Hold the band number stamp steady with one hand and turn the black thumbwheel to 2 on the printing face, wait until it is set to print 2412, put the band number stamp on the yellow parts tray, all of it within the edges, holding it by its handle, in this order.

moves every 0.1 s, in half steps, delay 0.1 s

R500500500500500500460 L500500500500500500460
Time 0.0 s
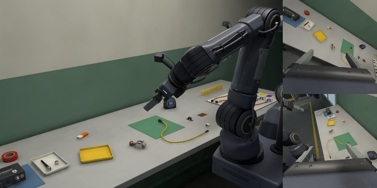C518 R582567598430559460455507589110e688523578 L509578492453565559554468578110e596517502

R493504496500500500460 L499510510497498501460
R483508488497502501460 L494528525495496503460
R471516480497502503500 L490546545493494502500
R462520475496502505460 L487558563489492503460
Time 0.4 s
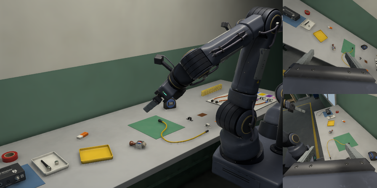C518 R579569596429558460456508589089e686522579 L507583497451566556552470580092e598518503

R454524473496502505461 L485564575487490502460
R455526471497502503500 L484566577486490504469
R455526471497502503500 L485564575487490502500
R455524471494502505500 L487562574487490502500e496498501
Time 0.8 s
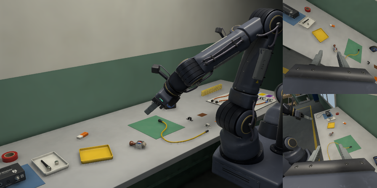C518 R569575590427555459457509590050e680521582 L504597513446570546547479586047e602519504

R455524471494502505500 L487564576487490502500e481494494
R456526472496502505500 L485566575487490502500e460490481
R455526471496504505500 L484568572489490501500e433488466
R455526471 L484572570487492500500e402488457
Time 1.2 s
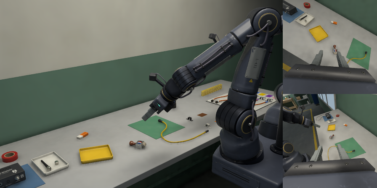C518 R560580585424551459458511590050e672520585 L501610528443574536541488590047e594517501

R464522476497502503500 L488560557490492499500e398492457
R476514484 L492540537e416498467
R487508489 L495524523497498501500e432504470
R488506490499500502500 L496524520497498501500e428508461
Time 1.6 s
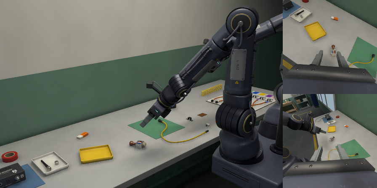C518 R554584581423549459459512590050e666520587 L498620537442575530538493592047e576516494

R487506489497502501500 L494526519496496499500e410518438
R487508489497502501500 L492522518e381540400
R485508489 L495526517498498499500e352570384
R481512486499500502500 L495540522496498499500e332598407
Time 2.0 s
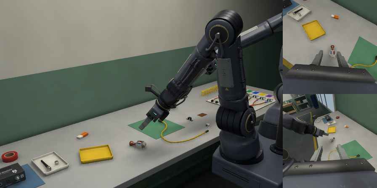C518 R550585579423548459460512591050e663519588 L497626541441576527536494593047e552524475

R478514485497500503500 L492550525492496500500
R478514485 L490552524492494500500
R477512486497502503500 L491550522494494500500
R480510485 L493546517496496499500
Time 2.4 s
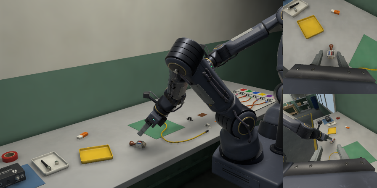C518 R545588576422546458460513591050e657520590 L495637546441578521533499595047e525542472

R490508491 L497528510496498499500
R497502495
hold
hold
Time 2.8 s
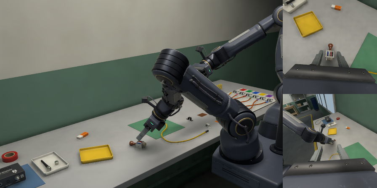C518 R543590575421545458460514591050e655520590 L494640547442579519532500595047e520547474

hold
hold
R504498499
R504496499 L504496499
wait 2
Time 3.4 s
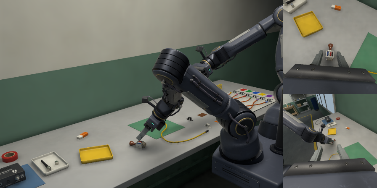C518 R543589575421546458460514591050e655520590 L494640547442579519532500595047e521546474

R503498499
hold
L490506505
L464518516
L445532521
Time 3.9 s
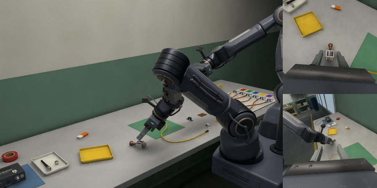C518 R544589575421545458460513591050e655520590 L493641548442579519532500595047e518549475

L448546519502502501500
L465546512
L483534507
L495516503499500502500
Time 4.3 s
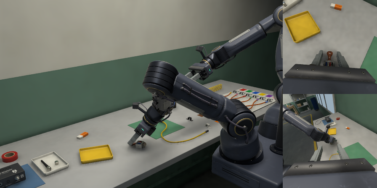C518 R543589575421546458460514591050e655520590 L483650551442579520532499595047e511559476

hold
hold
hold
L502498501500500500460
L502498501500500500460
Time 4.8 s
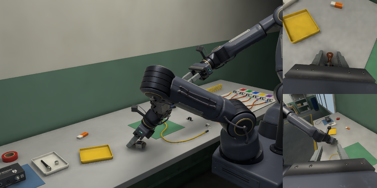C518 R543589575421546458460514591050e655520590 L483652552442579520532500595047e510560477

L502498501500500500460
L503498499500500500460
L503498499500500500472
hold
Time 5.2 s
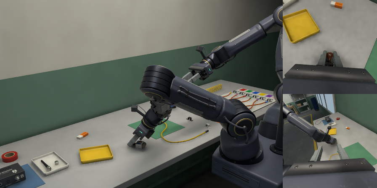C518 R543589575421546458460514591050e655520590 L483652552442579520532500595022e510559477

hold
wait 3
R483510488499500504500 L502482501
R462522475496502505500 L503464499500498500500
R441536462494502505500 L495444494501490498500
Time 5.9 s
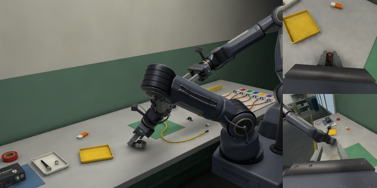C518 R540591573420544458460514591050e651521592 L483649552442579520532500595021e512557477

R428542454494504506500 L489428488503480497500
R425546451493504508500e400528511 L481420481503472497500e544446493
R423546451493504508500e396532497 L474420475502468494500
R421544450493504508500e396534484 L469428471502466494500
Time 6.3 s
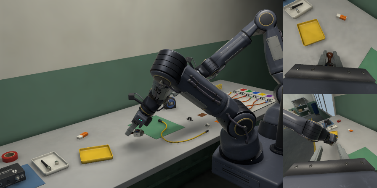C518 R524601563418538458461516591050e631527594 L479634548441580510515498599021e521546475

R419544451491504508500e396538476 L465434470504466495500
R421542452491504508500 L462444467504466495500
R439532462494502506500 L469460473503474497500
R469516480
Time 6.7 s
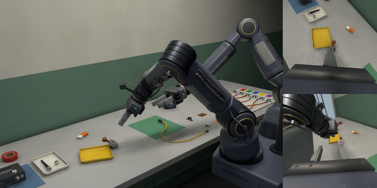C518 R508610553415532458462520591050e612535589 L471622542443582500492495600000e526540475

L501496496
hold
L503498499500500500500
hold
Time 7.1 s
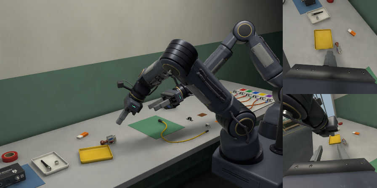C518 R507610553415532458462520591050e611535589 L471622541443582499491495599000e527540475

hold
L494510511499494497529
L484522524499488497500
L473536540497482495500
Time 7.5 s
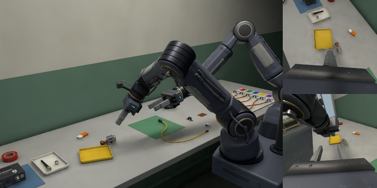C518 R507610553415532458462520591050e611535589 L469624544445583496487496599000e522544477

L469540547495480494500
L467548551496478492500
L472550544498478493500
L478546529497482495500
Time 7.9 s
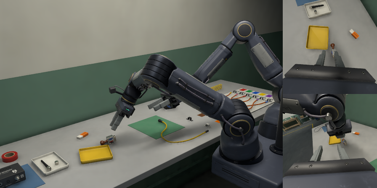C518 R507610553415532458463520591050e611535588 L462634553451586486472499596029e509556490

L486536517499488497500
L494520506501494498500
L499506502
hold
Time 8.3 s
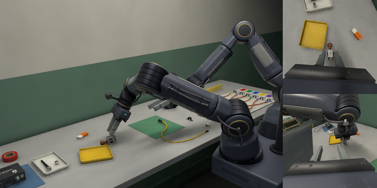C518 R507610553415532458462520591050e611535588 L460640555453587483466500594029e506561495

hold
hold
L482508492499506502500e492516491
L462522486499510502500
L457536484
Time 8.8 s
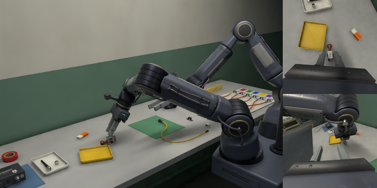C518 R507610553415532458462520591050e611535588 L456642554452586484469500595029e505563493

L468538490
L477534493
L485528495
L490520497
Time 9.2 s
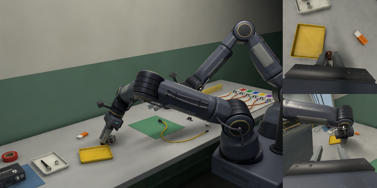C518 R507610553415532458462520591050e611535588 L450649553452586485470500595029e503568494

L497516497
L499506497
hold
hold
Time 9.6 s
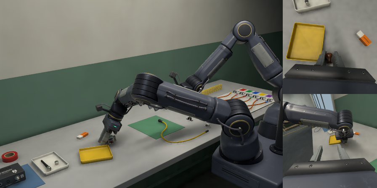C518 R507610553415532458462520591050e611535588 L449652552452586485470500595029e502569494

hold
hold
L504498501500500500471
hold
L503498499
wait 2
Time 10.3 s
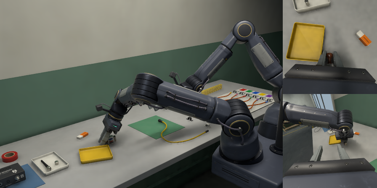C518 R507610553415532458462520591050e611535588 L449652552452586485470500595022e502569494

hold
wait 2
R489508503503498505500 L502478501
R471520506506498508500 L504458501
R456534513507498513500 L506442500
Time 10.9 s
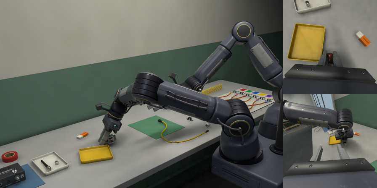C518 R504612554415530458461517591050e608537588 L449648552452586485470500596021e503567493

R449542515508496515500 L512436495500498500500
R443546520509496518500 L521424492498496499500e518464489
R442544517509498518500 L531418489498494499500
R441540513509498518500 L545420485496492499500
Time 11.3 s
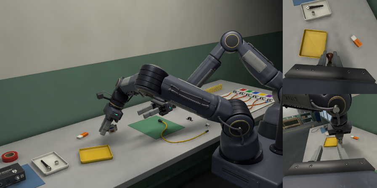C518 R492621557413523457457507590050e596549589 L453634551452586483468501595021e507559491

R440536504509498518500 L552430483497490497500
R433528492510498516500 L553446485497492497500
R433520481508500513500 L542470486497492497500
R429514471506500508500 L528484490
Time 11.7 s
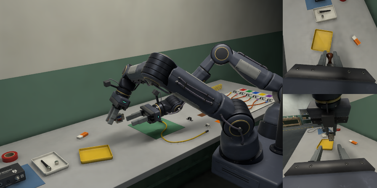C518 R478628556411516457456496590050e586563586 L462623548455587479463503593021e513551489

R436510469
R450504474
R468502482
R486498491
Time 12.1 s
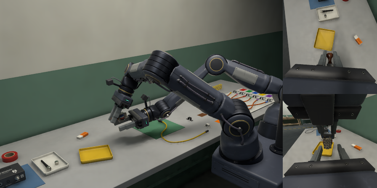C518 R467630551411516457456495590050e581571582 L463622547456587478462504592021e514550489

hold
hold
hold
R506482506499500502500e504490499
R511468512497498501500e510478503
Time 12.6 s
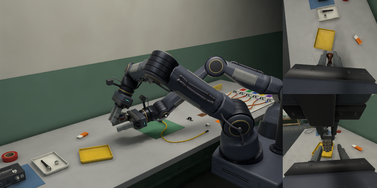C518 R467630550411516457456495590050e581571581 L463622547455587478462504592021e514550489

R511468512
R506482508
R500490506
R500494508
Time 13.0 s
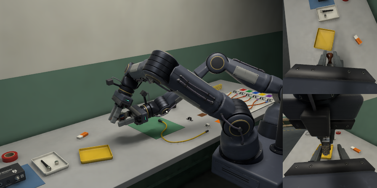C518 R468625553411515456455496589050e582568582 L463622547455587478462504592021e514550489

R506496508
R512498510
R516496509
R515496511
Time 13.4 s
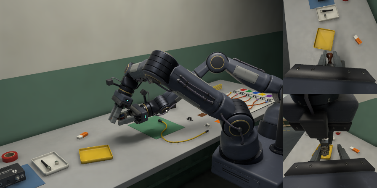C518 R468624554411515456455496589051e583567583 L463622548455587478462503592021e514550489

R515496511
R516498509
R518502497
R515506486
